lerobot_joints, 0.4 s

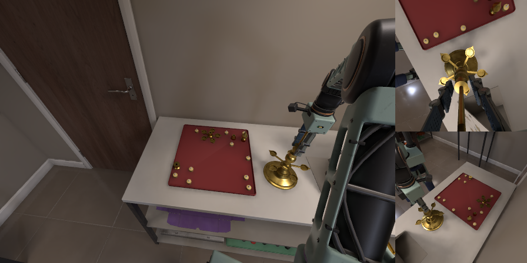R joints -10 32 -20 93 12 58 69, 553 -40 212, 0 0 -100, 99 14 0, 40. Torso joints 408. Camera -4 166 727, 66 27 -70, 38 -93 0
{"j1.pos": -10.2, "j2.pos": 31.9, "j3.pos": -20.0, "j4.pos": 92.6, "j5.pos": 12.3, "j6.pos": 57.5, "j7.pos": 68.5, "grip.pos": 29, "t1.pos": 407.7}

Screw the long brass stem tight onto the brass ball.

{"j1.pos": -2.3, "j2.pos": 30.8, "j3.pos": -9.0, "j4.pos": 92.7, "j5.pos": 5.5, "j6.pos": 56.7, "j7.pos": 24.8, "grip.pos": 29, "t1.pos": 407.7}
